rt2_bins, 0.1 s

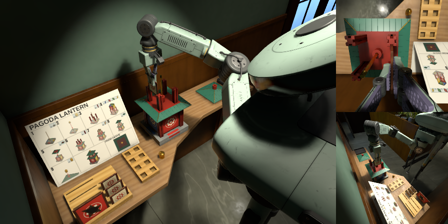R 740 -105 334, 0 0 -100, 12 99 0, 3. Base. Camera 56 422 889, 56 -50 -66, -69 -73 -4

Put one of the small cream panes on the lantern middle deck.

0 128 128 117 128 128 128 254 128 128 128
